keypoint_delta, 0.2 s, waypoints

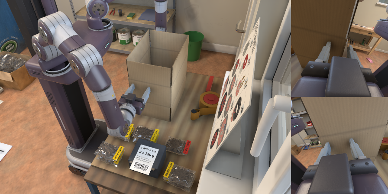R -63 695 777, 36 0 93, 93 0 -36, 63. L 1 696 1059, -22 0 -98, -98 0 22, 55. Base. Camera 896, -4 69 72, 100 6 0

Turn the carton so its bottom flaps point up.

R502500504495499502503499499 L499499496501501500492501500 B500500500
